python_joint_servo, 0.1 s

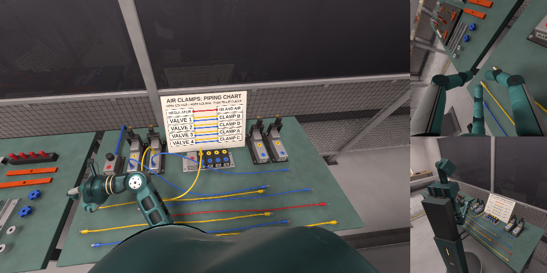R joints -2 5 112 76 -65 116, 501 207 154, 38 67 -64, -24 -60 -77, 26, tips 0 -21 152, 19 11 152, -18 10 153. Torso joints 710. Base. Head -34 51. Camera 93 -42 750, 52 -35 -78, -56 -83 0
arm.servo_j([-0.034, 0.095, 1.953, 1.330, -1.134, 2.031])
arm.gripper.move(0.026)
arm.move_thumb(0.000, -0.021, 0.152)
arm.move_index(0.019, 0.011, 0.152)
arm.move_middle(-0.018, 0.010, 0.153)
torso.move(0.710)
base.move(0.000, 0.000, 0.000)
head.move(-0.593, 0.889)

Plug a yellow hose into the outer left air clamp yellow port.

arm.servo_j([-0.055, 0.073, 1.943, 1.352, -1.079, 2.053])
arm.move_thumb(0.000, -0.020, 0.151)
arm.move_middle(-0.018, 0.010, 0.152)
